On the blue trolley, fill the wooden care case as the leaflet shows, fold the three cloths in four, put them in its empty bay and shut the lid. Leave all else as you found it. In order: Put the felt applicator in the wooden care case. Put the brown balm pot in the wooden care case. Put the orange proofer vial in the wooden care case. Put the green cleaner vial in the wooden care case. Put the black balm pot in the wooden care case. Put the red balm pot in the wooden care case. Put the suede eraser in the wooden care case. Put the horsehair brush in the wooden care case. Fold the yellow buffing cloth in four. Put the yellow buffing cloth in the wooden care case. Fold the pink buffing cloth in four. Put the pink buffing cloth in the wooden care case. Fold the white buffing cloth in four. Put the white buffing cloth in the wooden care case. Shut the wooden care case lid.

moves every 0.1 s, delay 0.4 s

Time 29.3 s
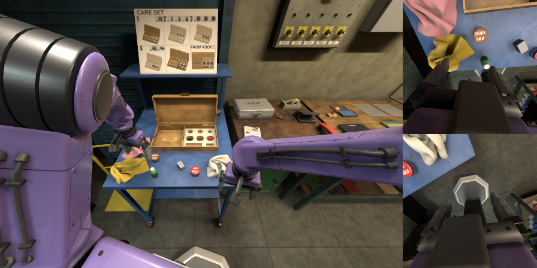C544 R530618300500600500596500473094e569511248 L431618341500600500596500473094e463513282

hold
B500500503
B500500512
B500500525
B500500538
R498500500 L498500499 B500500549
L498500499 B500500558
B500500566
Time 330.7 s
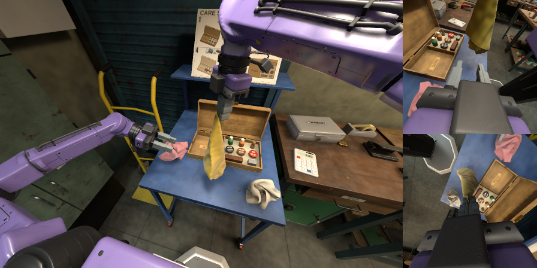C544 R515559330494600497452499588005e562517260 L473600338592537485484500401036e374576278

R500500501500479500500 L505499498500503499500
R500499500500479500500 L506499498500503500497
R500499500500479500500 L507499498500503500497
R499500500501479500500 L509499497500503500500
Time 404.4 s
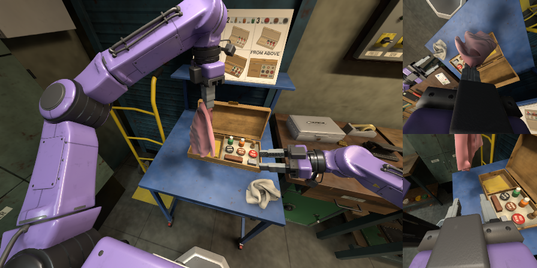C544 R550596318414539531534500594047e632565225 L505558342507600498454505589002e433539313

hold
hold
hold
hold
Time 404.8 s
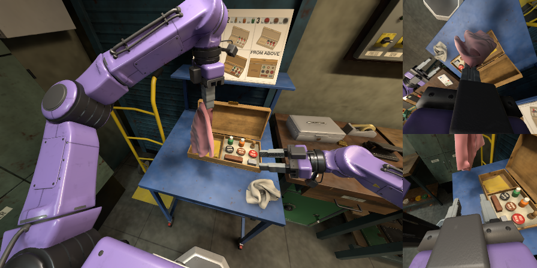C544 R550596318414539531534500594047e632565225 L505558342507600498458504591002e432540313

hold
hold
hold
hold
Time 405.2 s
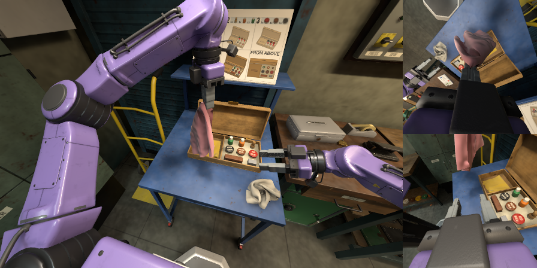C544 R550596318414539531534500594047e632565225 L505558342507600498458504591002e432540313

hold
hold
hold
hold
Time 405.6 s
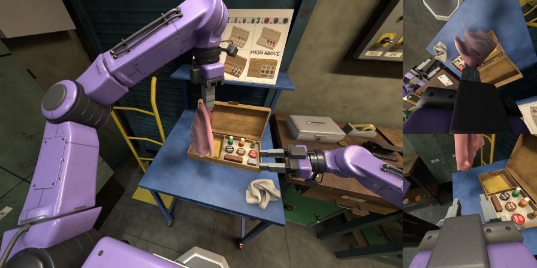C544 R550596318414539531534500594047e632565225 L505558342507600498458504591002e432540313

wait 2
L499500500500501501500
L499500499499502503500
L498501498499504506500
L497502497498505508500
L496502497498506509500e508487493
L495502497498506509500e509485491
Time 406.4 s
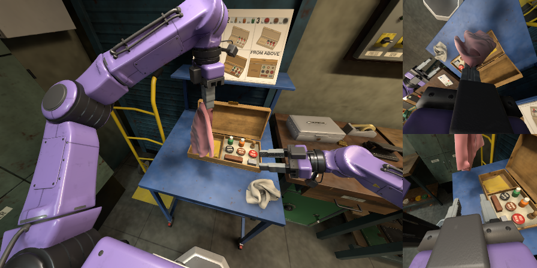C544 R550596318414539531534500594047e632565225 L505558342506600498458504591002e433539313

L495501497499506509500e509484490
L495502497499505509500e510486491
L496502497498505509500e511486491
L496502497498505509500e512487491
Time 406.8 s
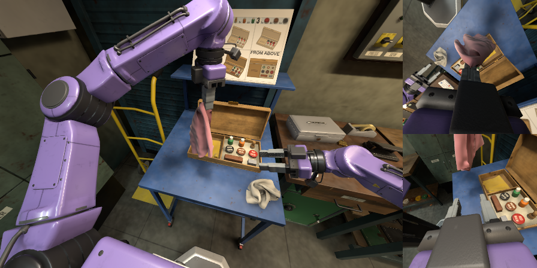C544 R550596318414539531534500594047e632565225 L504559342497600496463503593002e436536311

L495501498498506509500e513487490
L495501498498506509500e513488490
L495501497498506509500e512488490
L496501497498506510500e514488489
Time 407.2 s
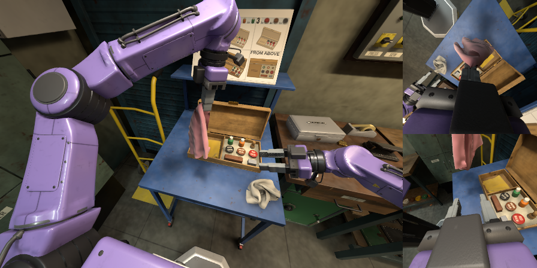C544 R550596318414539531534500594047e632565225 L503560341486599495469501595002e439531308

L496501497498506510500e514488489
L496501498498506509500e514489489
L496501498499505508500e511491490
L497501498499503506500e509493491
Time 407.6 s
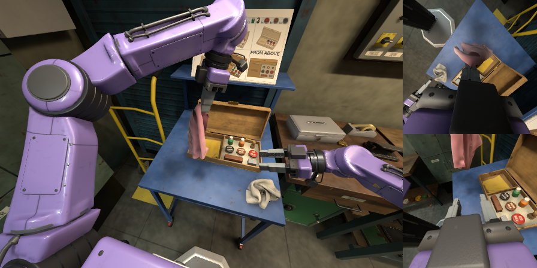C544 R550596318414539531534500594047e632565225 L501560340475597494476500597002e443527305

L498500499
hold
L499500500
hold
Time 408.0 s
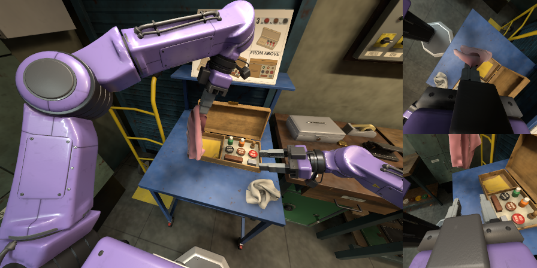C544 R550596318414539531534500594047e632565225 L500561339465593494482500598002e448524301

hold
hold
hold
hold
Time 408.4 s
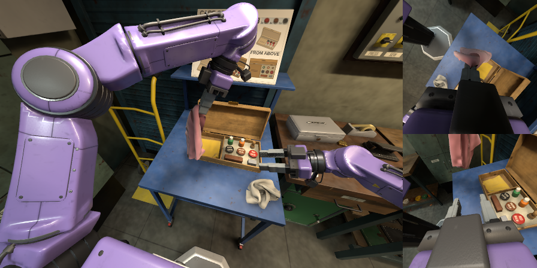C544 R550596318414539531534500594047e632565225 L500561339463593493482500598002e448523301

hold
hold
hold
R496500502500498501500
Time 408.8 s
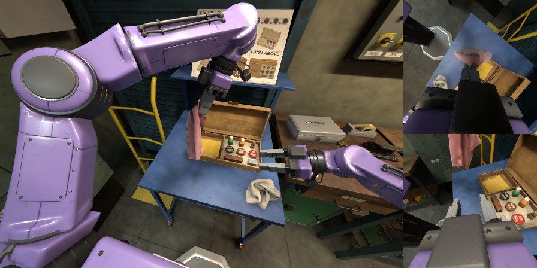C544 R550596318414539531534500594047e632565225 L500561339463593493482500598002e448523301

R492500504501495502496
R487501508501491503500
R483501512501487505500
R480500514500485505500
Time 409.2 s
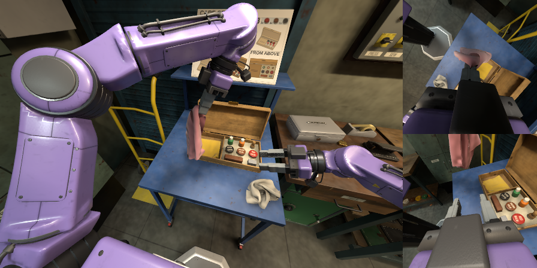C544 R550596318414539531534500594047e632565225 L500561339463593493482500598002e448523301

R479500514500485506495
R478500514501485506500
R478500513501485506500
R478500513501484506500
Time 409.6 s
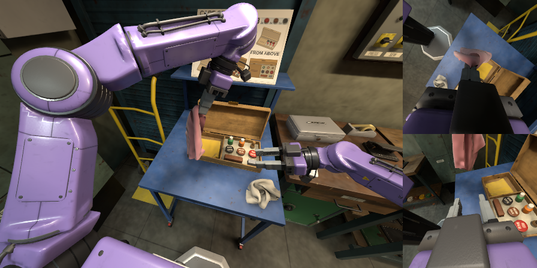C544 R546597321409536522523500597043e630564235 L500561339463593494482500598002e448523301

R478500513501485506495
R478501511500485505500
R476500509500485505500
R475500507499485505500
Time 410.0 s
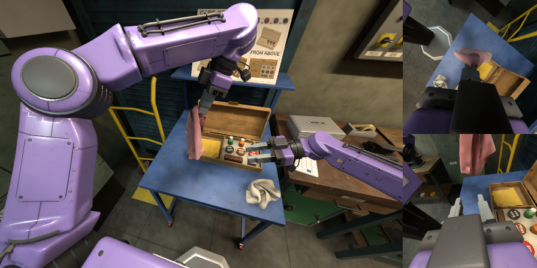C544 R539597326405530505505501600038e624566250 L500561339463593494482500598002e448523301

R473500505499485505496
R472501504499485505500
R471500504499485505500
R472500503499485504500
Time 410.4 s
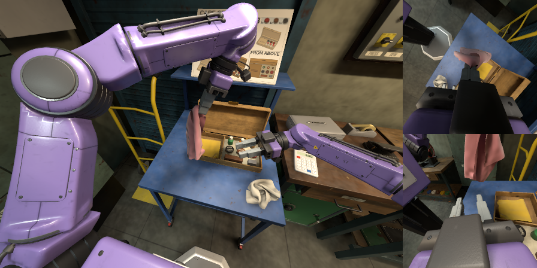C544 R531597329404524487487500599033e616568263 L500561339463593494482500598002e448523301

R472500503498485504496
R472500503498485504500
R472500503498485505500
R476500502499487504500
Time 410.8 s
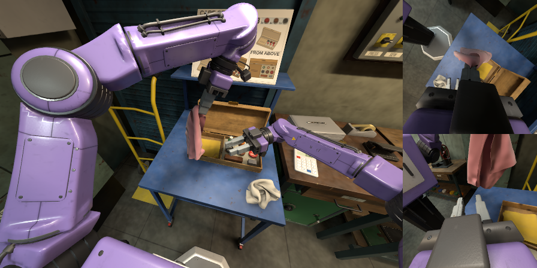C544 R522597331406518470469501595029e606572274 L500561339463593494482500598002e448523301

R482500502499490503500
R490500501
hold
hold
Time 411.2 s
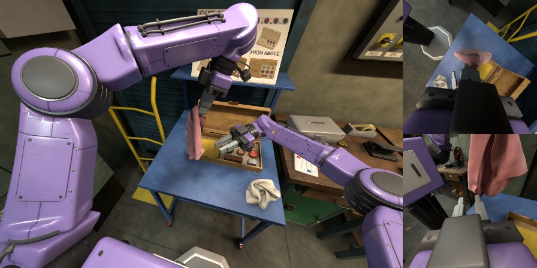C544 R513597332412512453453501588025e591576283 L500561339463593494482500598002e448523301

hold
hold
hold
hold
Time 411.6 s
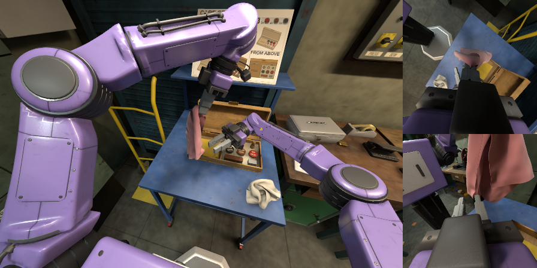C544 R509597332416511447447500585025e587577285 L500561339463593493482500598002e448523301

hold
hold
hold
hold
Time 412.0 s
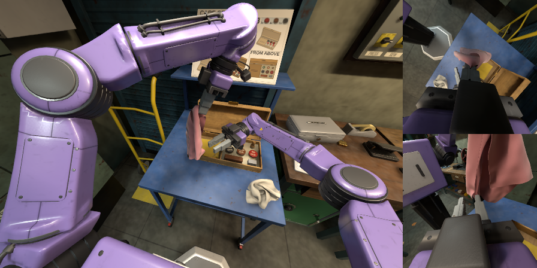C544 R509597332416510447447500585025e587577285 L500561339463593493482500598002e448523301

hold
hold
hold
hold
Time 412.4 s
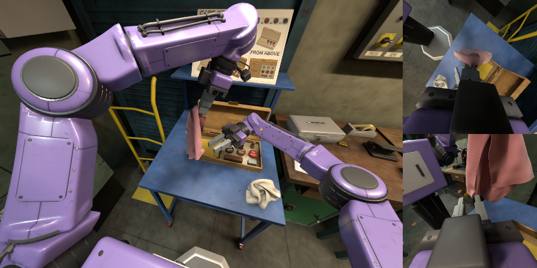C544 R509597333416510448447500585025e587577285 L500561339463593493482500598002e448523301

hold
hold
R497503498500500500495
R494506495500500500493
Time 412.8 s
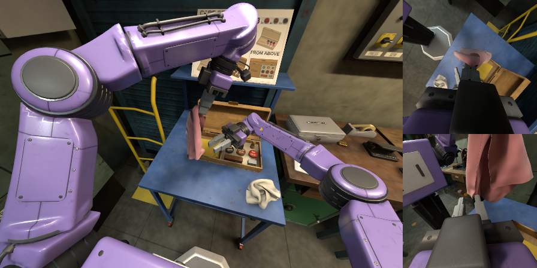C544 R509597333416511448447500585025e587577285 L500561339463593493482500598002e448523301

R489509492
R487510491
R486508490
R486505490
R486502491
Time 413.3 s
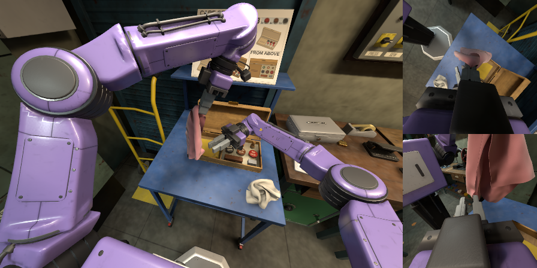C544 R508598332416510448447500585018e587578285 L500561339463593493482500598002e448523301

R488499492
R490496494
R493494496
R496493498
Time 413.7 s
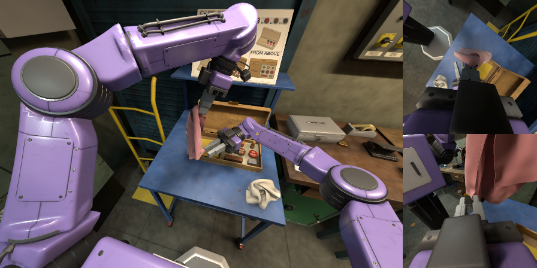C544 R503601328416510447447500585018e588578284 L500561339463593493482500598002e448523301

R498494499
R499496499
hold
hold
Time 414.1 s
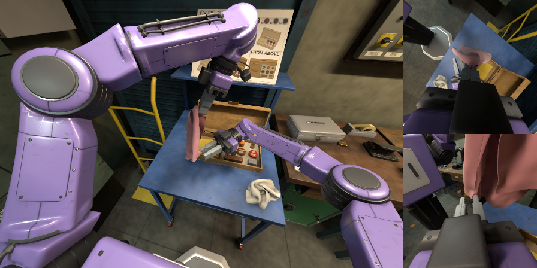C544 R500599327416511447447500585018e588577284 L500561339463593493482500598002e448523301

hold
hold
R500500500
R500502500
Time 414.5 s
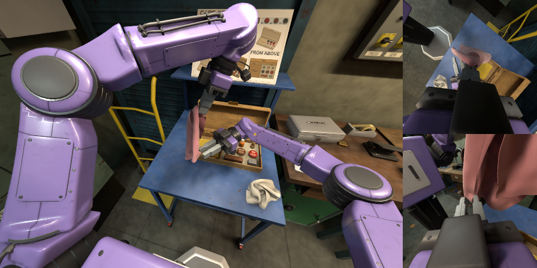C544 R499598326416511448447500585018e588576284 L500561339463593493482500598002e448523301

R501505500
R501507499
R502508499
R501507499
R501506500
R500504500
hold
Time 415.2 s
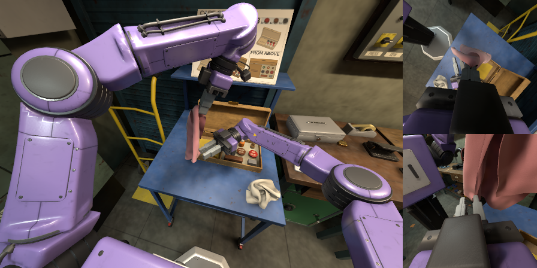C544 R500600326416511447447500585018e588577284 L500561339463593493482500598002e448523301

hold
hold
hold
hold
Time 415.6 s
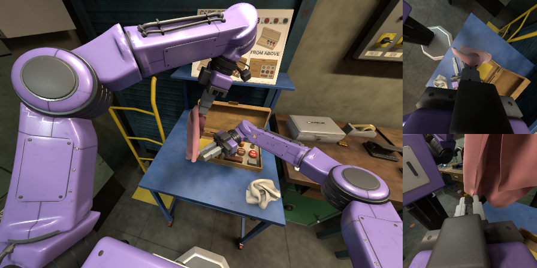C544 R500602326416510447447500585018e588578284 L500561339463593493482500598002e448523301

R504499502500500500503
R507497504500500500505
R513495508
R516494510
R517494511500503501500
R514494510499506503503
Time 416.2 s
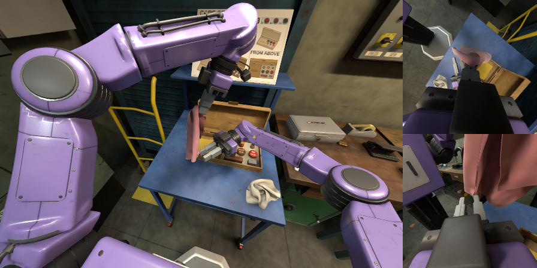C544 R501602326416511448447500585023e588578284 L500561339463593493482500598002e448523301

R511495508498510504500
R508496506497513505500
R506497505496515505500
R506497506496516506500
